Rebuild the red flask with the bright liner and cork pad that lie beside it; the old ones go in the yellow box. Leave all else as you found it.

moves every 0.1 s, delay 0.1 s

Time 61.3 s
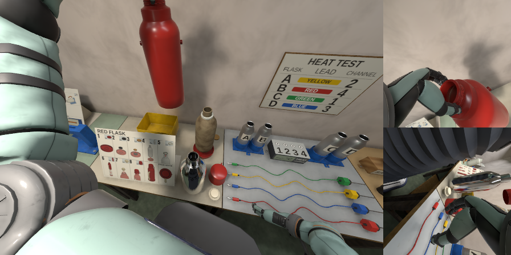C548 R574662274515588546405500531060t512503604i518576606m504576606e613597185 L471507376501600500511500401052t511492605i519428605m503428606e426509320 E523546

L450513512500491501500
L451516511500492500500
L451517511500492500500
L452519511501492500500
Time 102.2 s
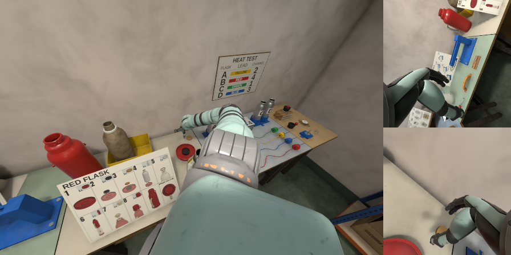C543 R492670413500600497477503597062t513502604i518577605m503577605e542580353 L327589164457590489525500403064t513499604i518422605m503422605e417553123 E432542

R527512515503508500500
R515506508502505500500
hold
R500499500
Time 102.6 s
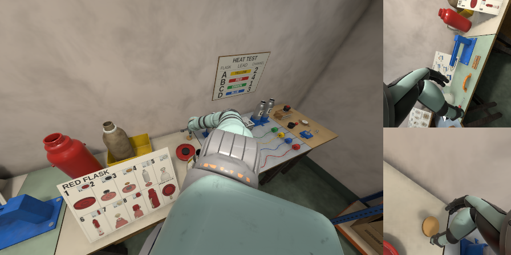C543 R502675419500600499487501599062t513502604i518577605m503577605e542585351 L327588164457590489525500403064t513499604i518422605m503422605e417553123 E432542

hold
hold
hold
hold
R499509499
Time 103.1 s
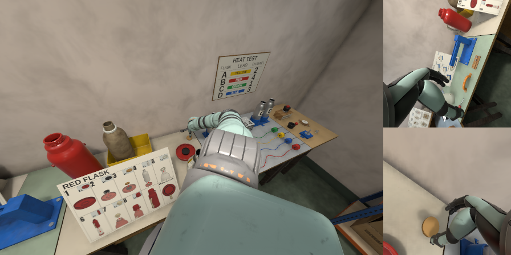C543 R502675419500600500487500599062t513502604i518577605m503577605e542585351 L327589164457590489525500403064t513499604i518422605m503422605e417553123 E432542

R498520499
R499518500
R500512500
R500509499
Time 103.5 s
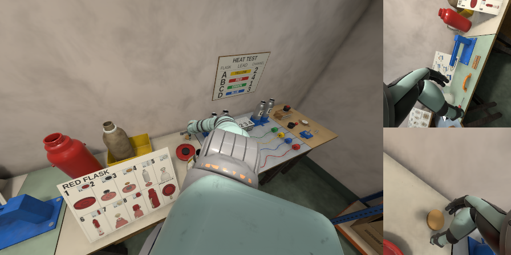C543 R501682419500600499487501599062t513502604i518577605m503577605e538591350 L327589165458590489525500403064t513499604i518422605m503422605e417553123 E432542

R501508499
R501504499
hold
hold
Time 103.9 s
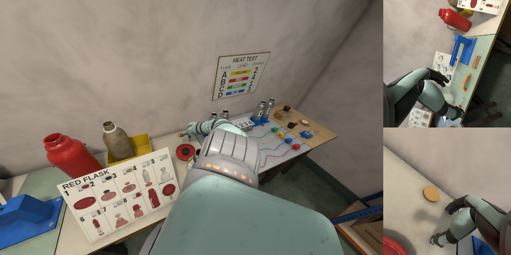C543 R501686419500600499487501599062t513502604i518577605m503577605e535594349 L327589164457590489525500403064t513499604i518422605m503422605e417553123 E432542

hold
R501487500
R501474499e516478508
R503465490e527468507
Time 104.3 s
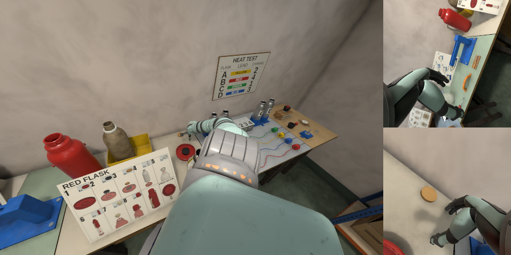C543 R501682419500600500487500599062t513502604i518577605m503577605e537592349 L327589164458590489525500403064t513499604i518422605m503422605e417553123 E432542

R504461478e533462505
R505467464500499500500
R505476453
R506484449
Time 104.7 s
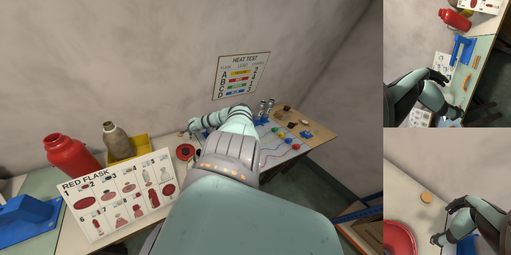C543 R502668407500600501486499599062t513502604i518577605m503577605e550577351 L327588164457590489525500403064t513499604i518422605m503422605e417553123 E432542

R506490449
R506493455499499500500
R505496465
R503498481
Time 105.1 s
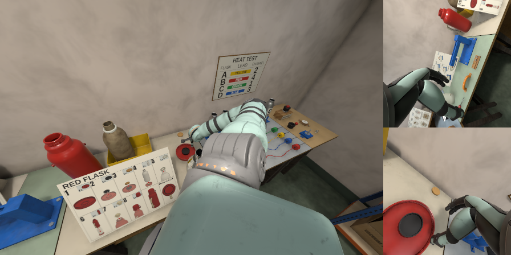C543 R505663387500600501485499599062t513502604i518577605m503577605e560570348 L326589165458590489525500403064t513499604i518422605m503422605e417553123 E432542

R502499493
hold
hold
B500500501
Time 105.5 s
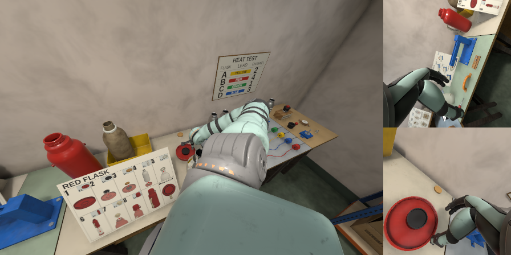C543 R505663384500600500485500599062t513502604i518577605m503577605e562570347 L326588165457590489525500403064t513499604i518422605m503422605e417553123 E432542

B497497509
B492492523
R502499500500500501500 B487487538
R504500501 B483482551
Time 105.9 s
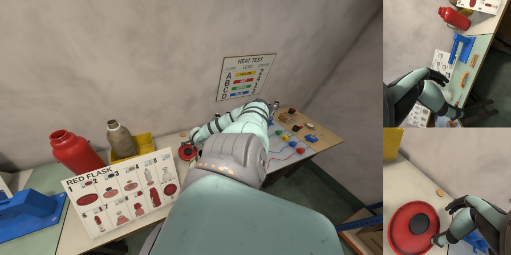C543 R506663384501600500485500599062t513502604i518577605m503577605e565570346 L327589165458590489525500403064t513499604i518422605m503422605e416553125 E432542

B481479561
B479477567
B478476567
B480478563
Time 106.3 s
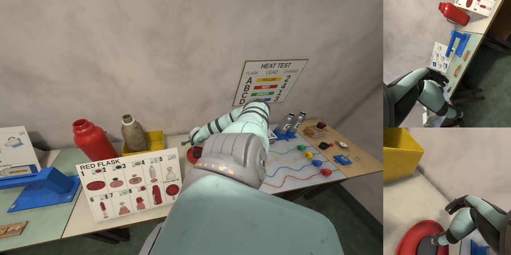C543 R505663384500600500485500599062t513502604i518577605m503577605e563570345 L326588165457590489525500403064t513499604i518422605m503422605e412553125 E432542

B483481555
B486485544
B490490529
B496496513
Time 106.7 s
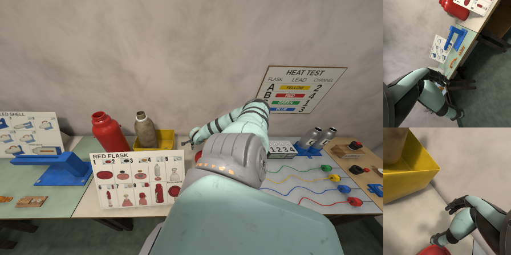C544 R504664384500600500485500599062t513502604i518577605m503577605e562570345 L326588164457590489525500403064t513499604i518422605m503422605e414553124 E432542

hold
hold
hold
hold
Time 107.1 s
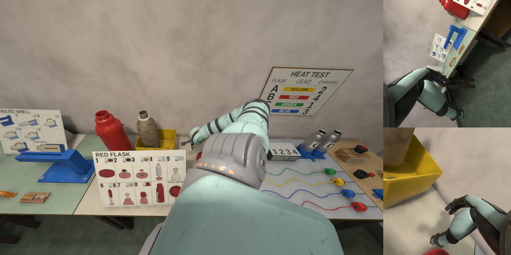C543 R505663384500600500485500599062t513502604i518577605m503577605e563570347 L327589165458590489525500403064t513499604i518422605m503422605e417553123 E432542

hold
R507501504500505500500t500502500i499498500m500498500
R511502509500511500500
R514503512500515500500
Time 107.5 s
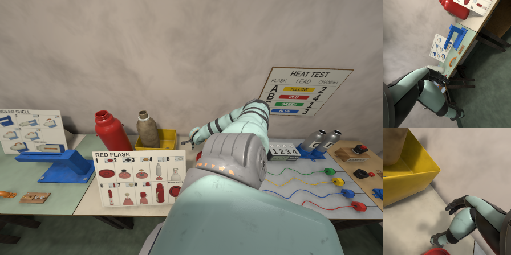C543 R506664385500600500491500600060t513503604i518576605m503576605e562570347 L326588164457590489525500403064t513499604i518422605m503422605e417553123 E432542

R516504513500517500500
R518505514500518500500
R519505515500518500500
R519505515500518500500
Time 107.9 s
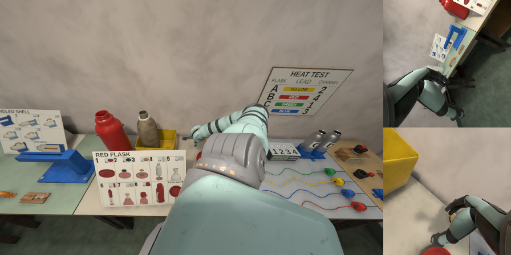C543 R514667391500600500517501598058t513504604i517575605m503575605e563574346 L327589165458590489525500403064t513499604i518422605m503422605e417553123 E432542

R518505515501518500500
R518505515501518499500
R518505515500518499500e493509501
R519505515500518500500e492508502
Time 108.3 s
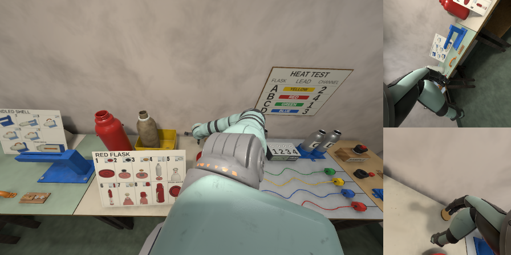C543 R522670398500600500544500590058t513504604i517575605m503575605e561579345 L326588165457590489525500403064t513499604i518422605m503422605e417553123 E432542

R518504515501518500500
R518504515501518500500
R519505515500518499500
R518505515500518499500
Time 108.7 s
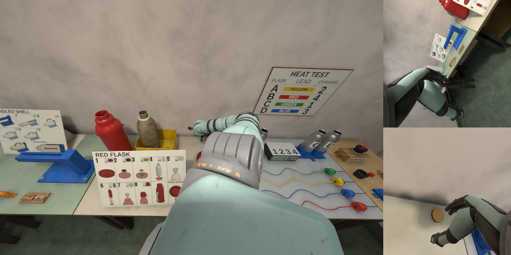C543 R530672405500600500568500574058t513504604i517575605m503575605e557584345 L326588165457590489525500403064t513499604i518422605m503422605e417553123 E432542

R517504514500517500500
R515503511500514500500
R511502508501511500500
R506500504501507500500
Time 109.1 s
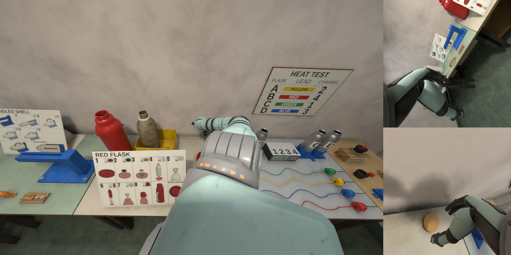C543 R537675411500600499583501555058t513504604i517575605m503575605e552589345 L327588164458590489525500403064t513499604i518422605m503422605e417553123 E432542

R502499501
hold
hold
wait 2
R499509503
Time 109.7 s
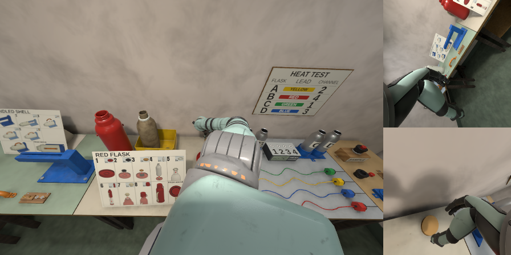C543 R538675412500600500585500552058t513504604i517575605m503575605e550590346 L326588165457590489525500403064t513499604i518422605m503422605e417553123 E432542

R498519505
R498518503
R499513500
R500510499
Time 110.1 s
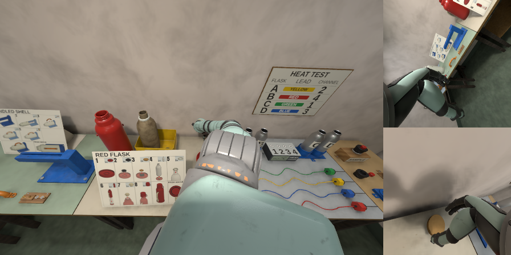C543 R537681413500600500585501552058t513504604i517575605m503575605e543595345 L327588164458590489525500403064t513499604i518422605m503422605e417553123 E432542

R501508499
R501504500
hold
hold
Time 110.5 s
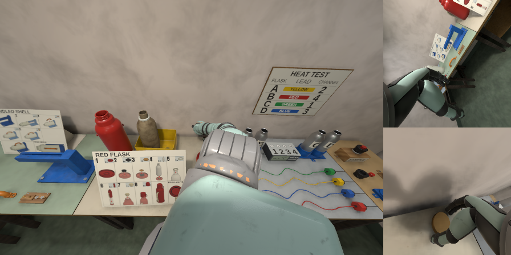C543 R537685413499600500585501552058t513504604i517575605m503575605e540598345 L327588164457590489525500403064t513499604i518422605m503422605e417553123 E432542

hold
Rt500506500i500494500m500495500
hold
Ri500494500m500495500
Rt499505500i500494500m500495500
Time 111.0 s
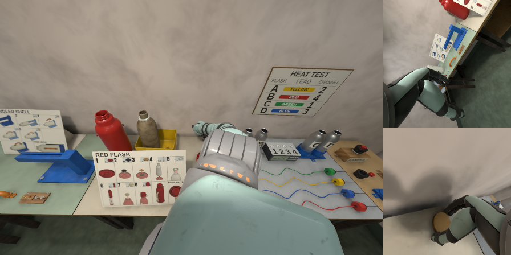C543 R537686413500600500585500552050t513508604i517570605m503571605e540598345 L327588164457590489525500403064t513499604i518422605m503422605e417553123 E432542

Rt499505500m500495500
Ri501495500m500495500
Rt500499500i501500500m500495500
Rt500501500m500499500
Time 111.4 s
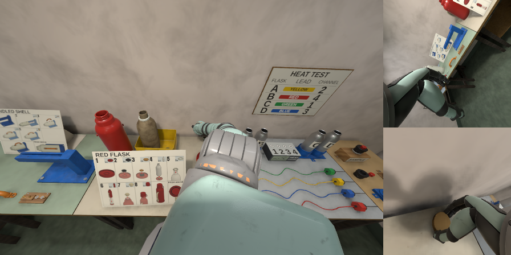C543 R537686413500600500585500552042t512511604i518566605m503566605e540598345 L327588164458590489525500403064t513499604i518422605m503422605e417553123 E432542

Rt501505500i500498500
hold
R501496499
R501491499500499500500i500497500m500498500
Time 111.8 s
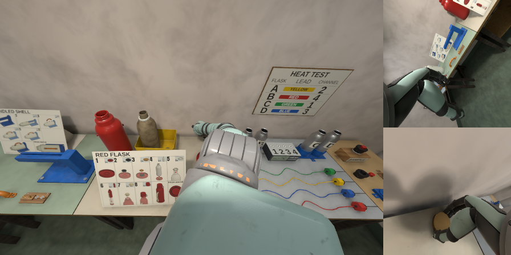C543 R537686413500600500585500552041t513511605i518565605m503565606e540598345 L327588165458590489525500403064t513499604i518422605m503422605e417553123 E432542

R501488498500496500500
R501489495500491500500t500504499m500498499
R501490490500487500500
R501489487500484500500
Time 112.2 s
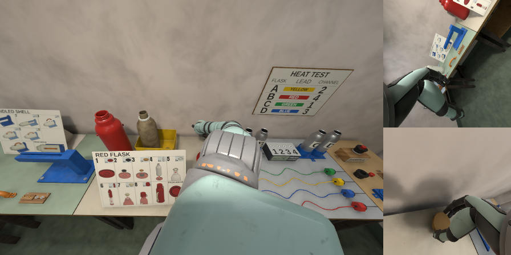C543 R537682412500600500581500558041t513512605i518565605m503565606e546594345 L327588164457590489525500403064t513499604i518422605m503422605e417553123 E432542

R501490485500482500500
R501490483500482501500
R501489483499482501500e522475499
R501488483499482500500e518475500
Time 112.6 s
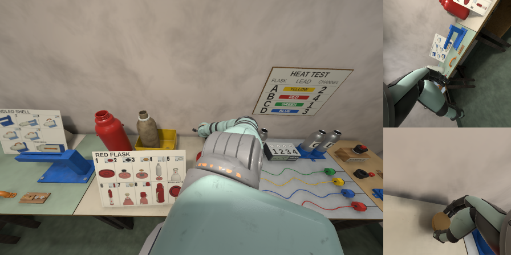C543 R537678406500600501564499577041t513512604i518565605m503565605e558586343 L326588165457590489525500403064t513499604i518422605m503422605e417553123 E432542

R500488483500482500500e516476499
R499488483500482501500
R497490481499483501500
R496491480499483500500
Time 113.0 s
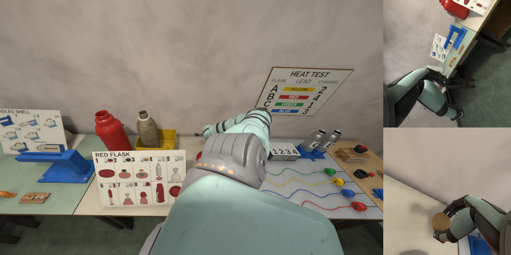C543 R537673398500600501540499592041t513512604i518565605m503565605e566575343 L326588165457590489525500403064t513499604i518422605m503422605e417553123 E432542

R495494479500482500500
R494497477500482501500
R494499475499482501500
R494501474499482500500
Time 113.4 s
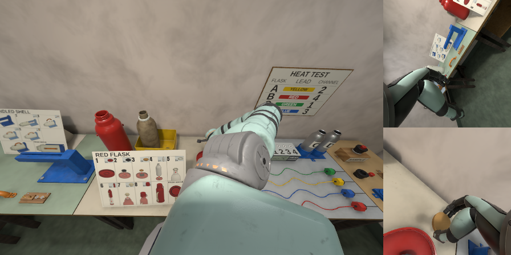C543 R534671389500600500513500599041t513512604i518565605m503565605e571570340 L326588165457590489525500403064t513499604i518422605m503422605e417553123 E432542

R494502472500483500500e508498493
R495503470500483500500
R496504471500484501500
R497503475500486501500
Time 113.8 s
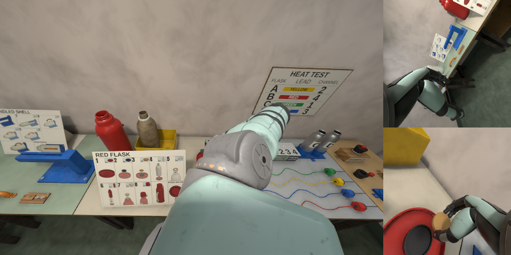C543 R531672376501600500486500599041t513512604i518565605m503565605e575569337 L326589165457590489525500403064t513499604i518422605m503422605e417553123 E432542

R497502482500491500500t499505500
R499500492500496500500
R500499498499499501500
hold
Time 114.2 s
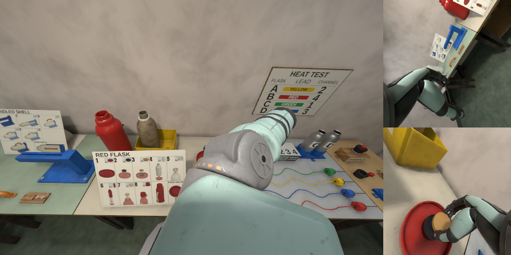C543 R530673369500600501472499596041t512512604i518565605m503565605e578570334 L326589165457590489525500403064t513499604i518422605m503422605e417553124 E432542

hold
R500504499
R500509498
R500509498
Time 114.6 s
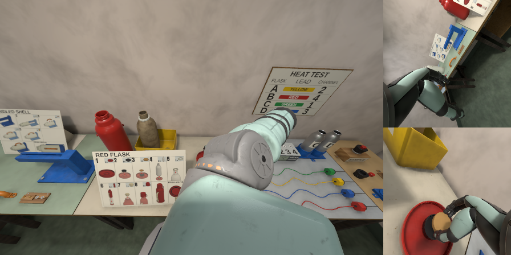C543 R530674368500600500472500596041t512512604i518565605m503565605e578570333 L326589165457590489525500403064t513499604i518422605m503422605e417553123 E432542

R500507499
R500507500
R501506500
R500503499e498501502
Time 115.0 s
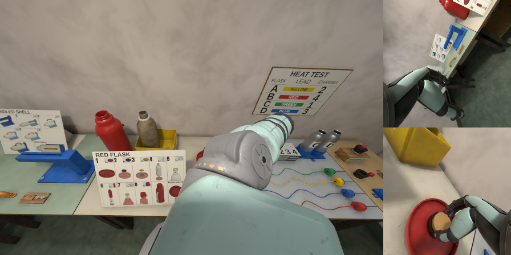C543 R530679368500600500472500596041t512512604i518565605m503565605e577575332 L326589165457590489525500403064t513499604i518422605m503422605e417553123 E432542

Re498499503
hold
hold
R501499500t501503500
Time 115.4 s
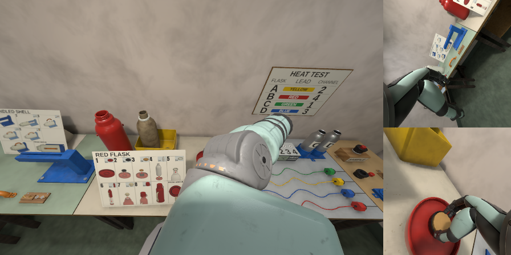C543 R530679368500600500472500596041t512512604i518565605m503565605e577575332 L326588165457590489525500403064t513499604i518422605m503422605e417553123 E432542

Rt500501500i500499500m500499500
Rt500499500i500501500m500501500
R500498500t500499500i500502500m500502500
R500496500t500498500i500503500m500502500
R500493500t500497500i500503500m500503500
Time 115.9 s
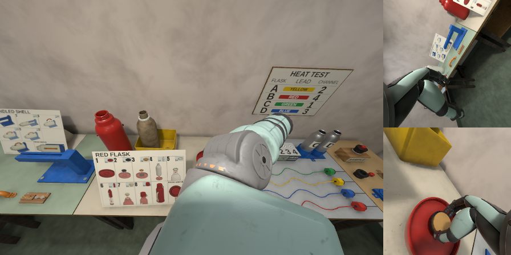C543 R530679368500600500472500596043t512511604i518566605m503566605e577575332 L326588165457590489525500403064t513499604i518422605m503422605e417553123 E432542

R500487500t500495500i500506500m500505500
R501484500m500505500
R500489500t501498500
R500496500
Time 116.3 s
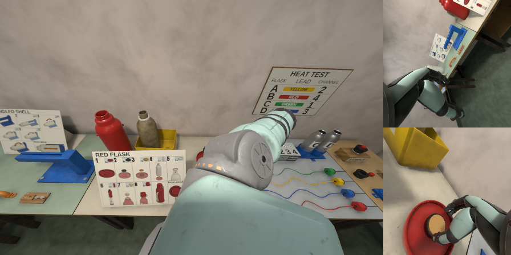C543 R530674368500600500472500596052t512506605i518572605m503571605e578570333 L326588165457590489525500403064t513499604i518422605m503422605e417553123 E432542

Ri499500500
hold
R498498501500499500500
R487491505500494500500
R475483509500490500500
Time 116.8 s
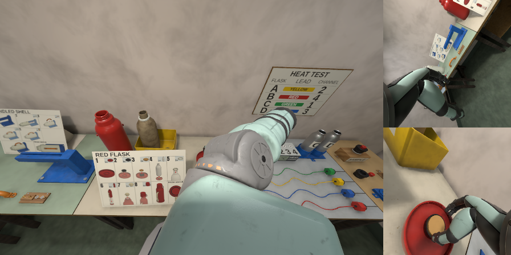C543 R529674368500600500471500596054t513506604i517573605m503572605e577570334 L326588165457590489525500403064t513499604i518422605m503422605e417553123 E432542

R465478513500487500500e478480525
R459475515500484500500
R458472516500484500500
R458471515500485500500
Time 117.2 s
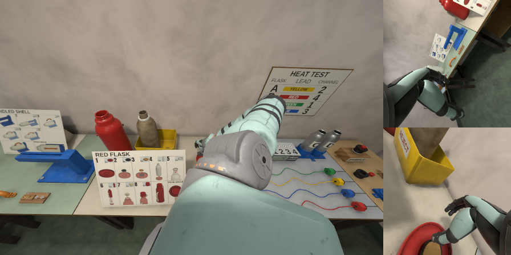C543 R515665373500600500453500588054t513506604i517573605m503573605e569562344 L326588165457590489525500403064t513499604i518422605m503422605e417553123 E432542

R458470512500485500500
R457470508500486500500
R457471500500487501500
R458471493500487501500
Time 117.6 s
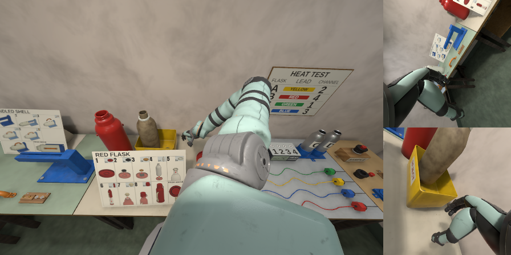C543 R498654378501600500436500577054t513506604i517573605m503573605e556550352 L327588164457590489525500403064t513499604i518422605m503422605e417553123 E432542

R458473485500487500500
R459475478499488500500
R461477474499489500500
R463479472500489501500
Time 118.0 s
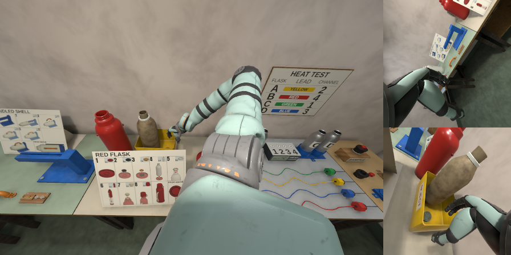C543 R476641373500600500421500561054t513506604i517573605m503573605e547544355 L327588165458590489525500403064t513499604i518422605m503422605e417553123 E432542

R468483474500491501500
R476488479500493500500
R487493489
R497497497
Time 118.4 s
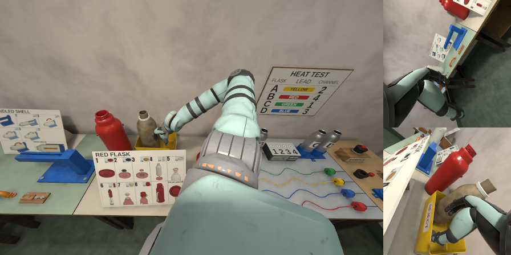C543 R463634363500600501414500551054t513506604i517573605m503573605e544549357 L327588164458590489525500403064t513499604i518422605m503422605e417553123 E432542

R500498499499500501500
hold
hold
hold
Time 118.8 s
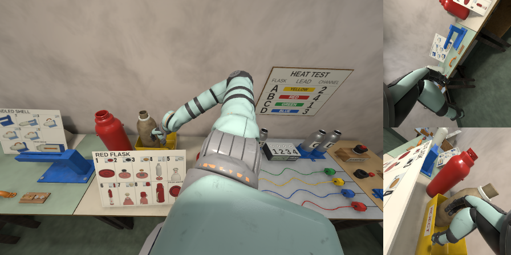C543 R461633361500600500413500549054t513506604i517573605m503573605e544549357 L327588164457590489525500403064t513499604i518422605m503422605e417553123 E432542

B499500494
B496501483
R502499500 B493502472
B491502461
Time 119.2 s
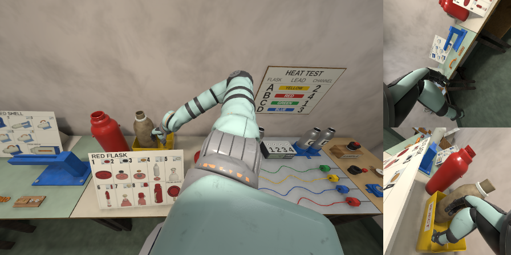C544 R461633361500600500413500549054t513506604i517573605m503573605e543549357 L327589164458590489525500403064t513499604i518422605m503422605e419553122 E432542

B488503451
B486504442
B485504435
B484504430
